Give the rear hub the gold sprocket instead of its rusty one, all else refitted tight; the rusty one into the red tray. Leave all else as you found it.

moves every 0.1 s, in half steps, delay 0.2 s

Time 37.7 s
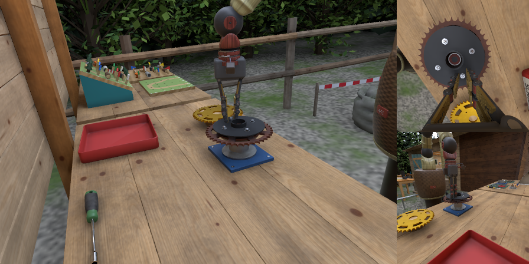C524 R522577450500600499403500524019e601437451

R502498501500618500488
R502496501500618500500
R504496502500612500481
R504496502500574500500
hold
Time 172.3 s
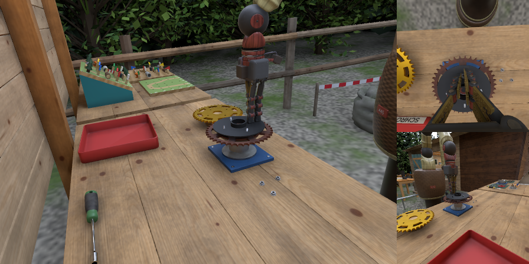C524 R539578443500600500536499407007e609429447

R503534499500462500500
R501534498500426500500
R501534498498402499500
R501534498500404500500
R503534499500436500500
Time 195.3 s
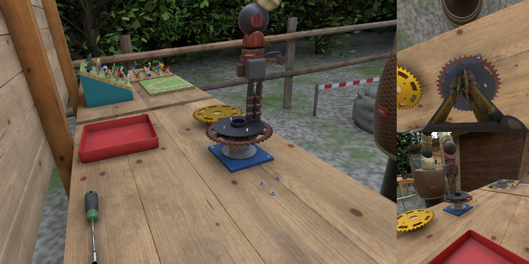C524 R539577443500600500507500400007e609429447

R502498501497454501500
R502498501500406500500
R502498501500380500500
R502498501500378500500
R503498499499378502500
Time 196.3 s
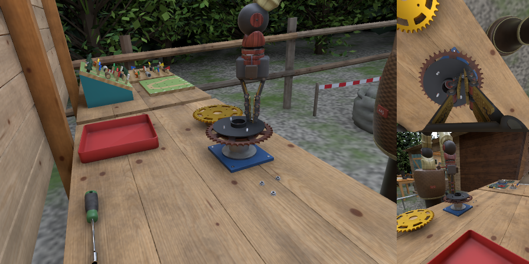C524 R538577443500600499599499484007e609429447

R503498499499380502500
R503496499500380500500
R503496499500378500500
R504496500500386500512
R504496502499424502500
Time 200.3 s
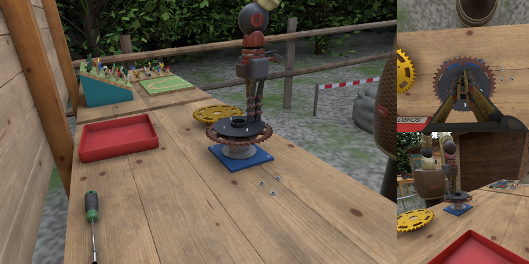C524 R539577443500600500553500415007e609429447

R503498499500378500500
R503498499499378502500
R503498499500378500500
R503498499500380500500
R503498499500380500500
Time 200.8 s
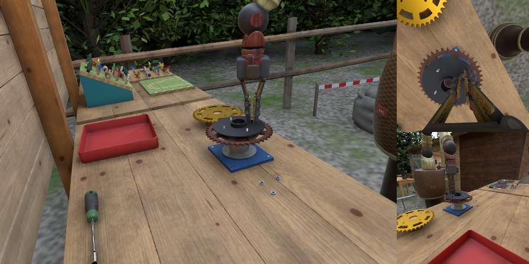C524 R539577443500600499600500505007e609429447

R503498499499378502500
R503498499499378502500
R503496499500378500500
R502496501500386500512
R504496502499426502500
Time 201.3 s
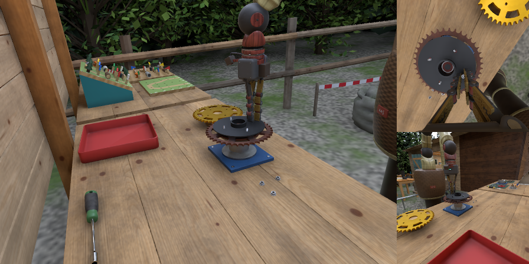C524 R539577443500600499546500589007e609429447

R504496502499470502500
hold
hold
R501498503500500500500
hold
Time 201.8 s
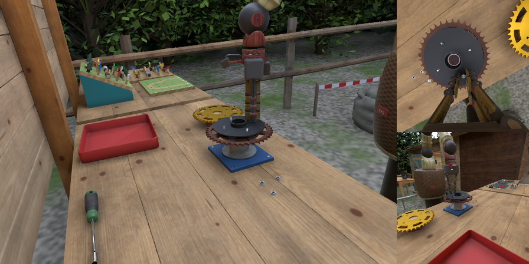C524 R539577442500600499515501599019e609428447

hold
R504496502500508500500
R504496502500546500500
R503496504500590500500
R503496504499616502500
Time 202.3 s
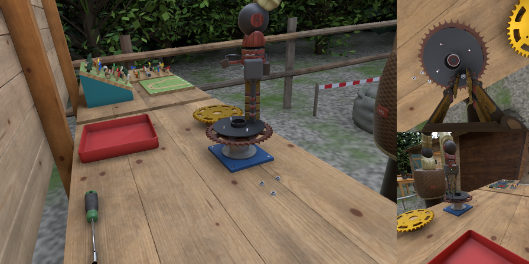C524 R539577443500600500519500598019e609429447

R503496504497620501500
R504496502498620499500
R502496501498620499500
R502496501500620500500
R502498501500622500500
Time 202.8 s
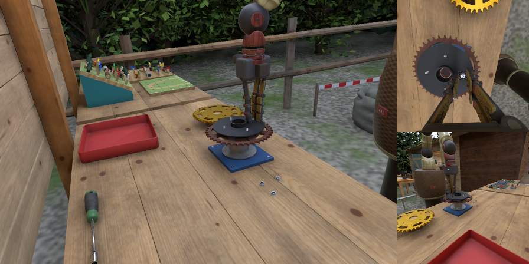C524 R539577443500600499596500529019e609428447

R502496501500622500500
R501496503498622499500
R503496504498620499500
R503498504498620499488
R504498502500620500500
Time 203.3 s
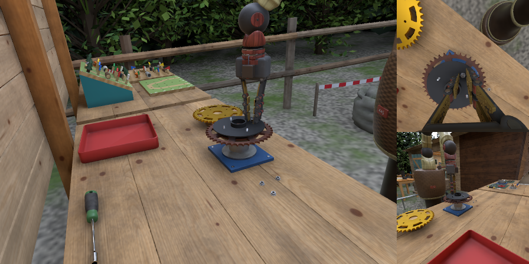C524 R539577443500600499573499432019e609428447

R504496502500614500481
R504496502500576500500
hold
hold
hold
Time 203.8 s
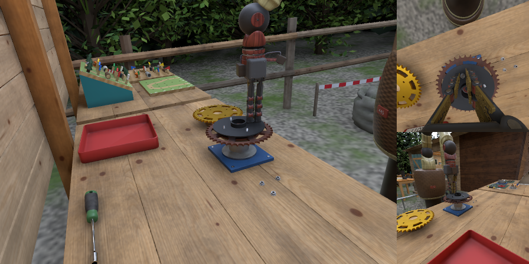C524 R539577443500600500507500400010e609428447

R503498499
hold
hold
R503498499498454499500
R502498501500408500500
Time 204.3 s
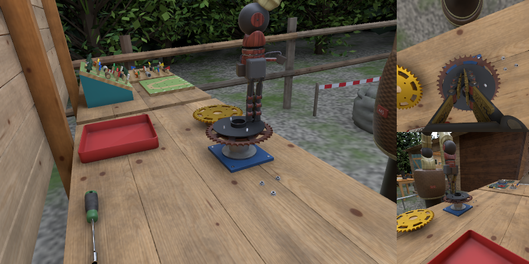C524 R539577443500600500507500400007e609428447

R500498500500380500500
R500498500500378500500
R500498500500378500500
R503496499499378502500
R503496499499378502500
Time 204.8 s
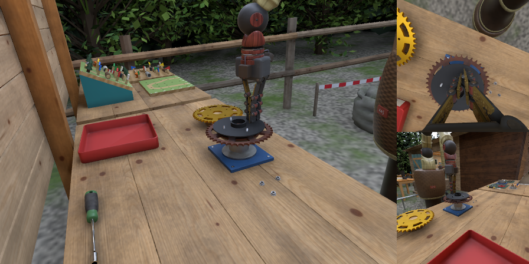C524 R539577443501600500583499445007e609429447

R503496499500378500500
R503496499500378500500
R503498499500378500500
R503498499499378502500
R503496499499378502500
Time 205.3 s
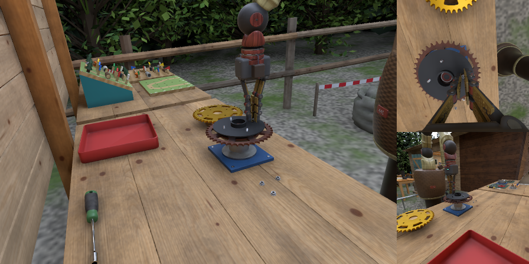C524 R539577443501600500590500544007e609429447

R503496499499378502500
R502496501500386500512
R502496501500426500500
R504496502499468502500
R502496501499494502500
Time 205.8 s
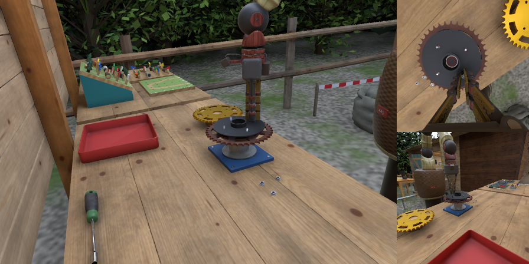C524 R539577443501600499521500598007e609429447

hold
hold
R503498504
hold
R503496504500508500500
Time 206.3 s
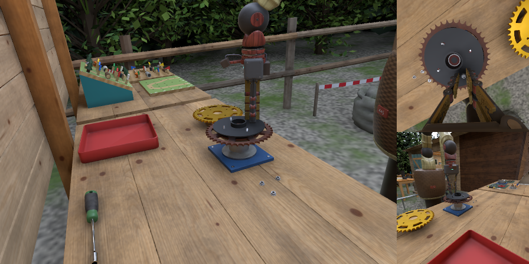C524 R539577442500600499515501599019e609428447

R503496504500546500500
R503496504500590500500
R504498502500616500500
R504496502500622500500
R502496501498622499500
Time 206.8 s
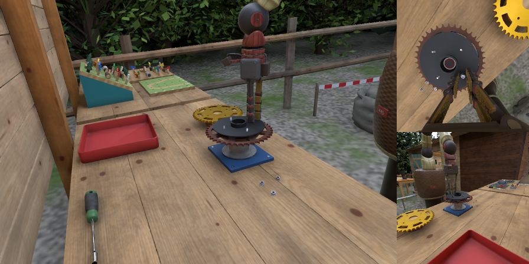C524 R539577443500600500561500579019e609428447

R502496501498622499500
R501496503500620500500
R504498502500620500490
R504496502500622500500
R504496502500614500488
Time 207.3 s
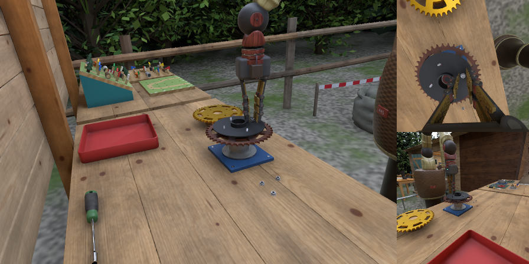C524 R539577443500600499599500487019e609428447

R501496503500574500500
R502498501500532500500
hold
R504496502
hold
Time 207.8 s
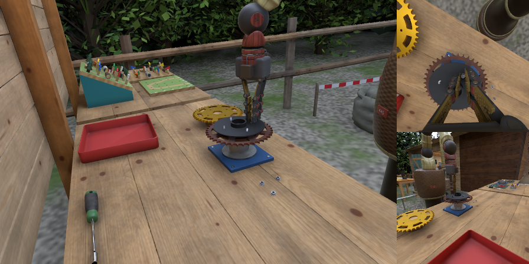C524 R539577443500600500578500437009e609428447

hold
R503498499498498499497
hold
hold
R504498500499500502500
hold
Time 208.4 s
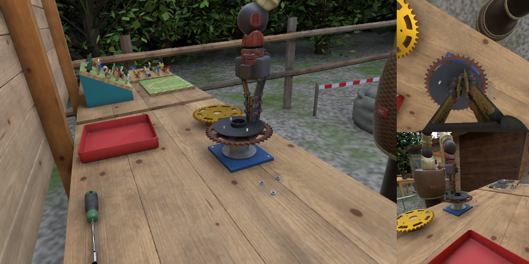C524 R539577443501600499578499438007e609429447

hold
R503498499500460500500
R502498501500420500500
R502498501500396500500
R502498501500394500500
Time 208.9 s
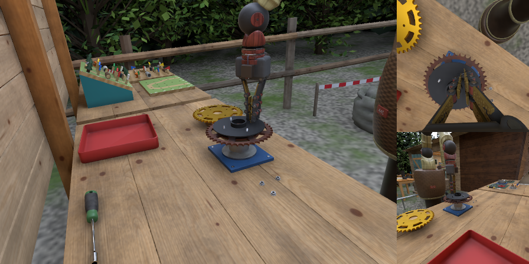C524 R539577443500600500591500459007e609428447

R503498499500396500500
R503496499500404500500
R502492501500436500500
R502486501
hold
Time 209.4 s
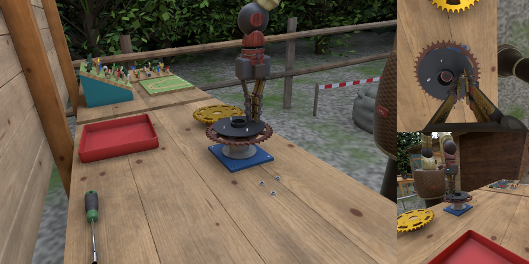C524 R539577443500600499594500534007e609429447

hold
hold
R503496504
hold
hold
R502490501
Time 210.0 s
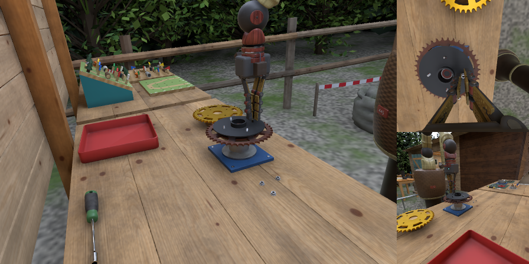C524 R538575443500600499592500539007e610428447

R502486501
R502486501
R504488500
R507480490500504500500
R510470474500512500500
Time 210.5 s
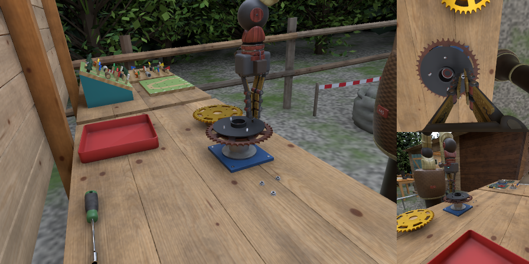C524 R538574443500600499592500539007e610427447

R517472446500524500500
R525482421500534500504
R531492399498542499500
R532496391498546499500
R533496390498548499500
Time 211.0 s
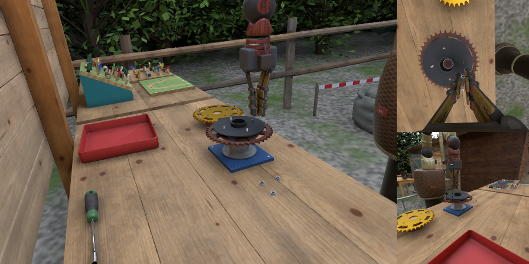C524 R542569430500600500598500521008e615423439

R533496390497550501500
R533498390497550501500
R532504393498548499500
R527534411498538499500
R521568434498528499500
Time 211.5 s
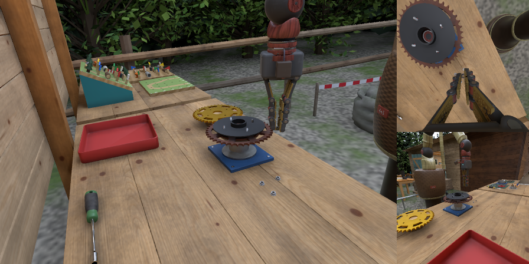C524 R550569402500600500598500479007e618423425

R514596467498516499500
R503598488
R501592503
R502578505496500503500
R505564504
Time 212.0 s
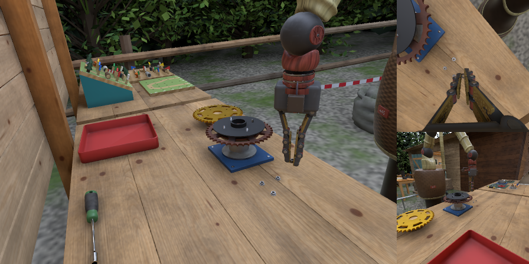C524 R553588390501600500593499463007e611437416

R503550504
R501536503
R501524503500500500515
R501510503
hold
